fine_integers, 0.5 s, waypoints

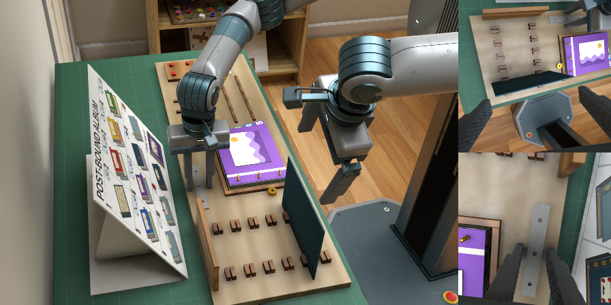R 717 56 31, -1 0 -100, 99 -12 -1, 34. L 585 327 303, -3 -36 -93, -8 -93 36, 128. Base. Camera 959 926 924, -25 -71 -66, -95 31 3
71716,5633,3091,-23496,-20809,66,3403,58533,32701,30345,27737,-1203,-255,12800,0,0,0

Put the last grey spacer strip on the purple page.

71710,5608,3016,-23505,-20814,-55,3,58521,32678,30364,27736,-1203,-256,12800,1,4,3
